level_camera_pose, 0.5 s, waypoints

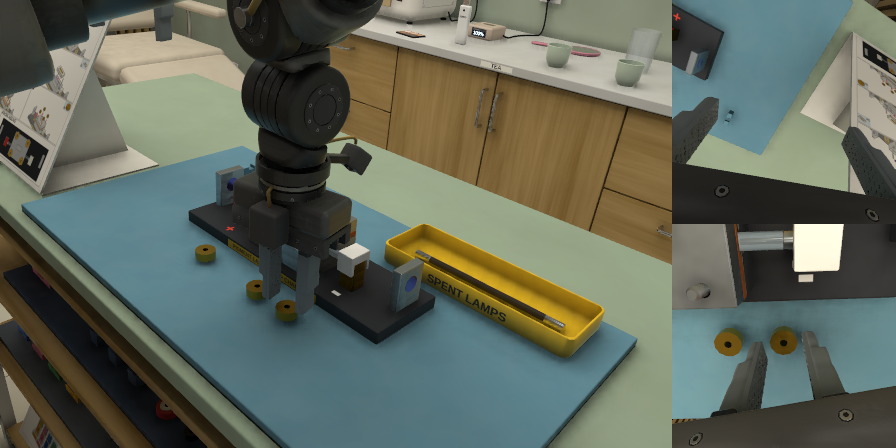R -25 364 515, 0 100 0, 84 0 -55, 32. L -259 160 808, 0 100 0, -87 0 49, 110. Camera 1258, 3 48 88, 100 -7 0
R494591379500600500584500445032 L435540452500600500413500549110

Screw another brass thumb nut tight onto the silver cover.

R494595379500600500584500446032
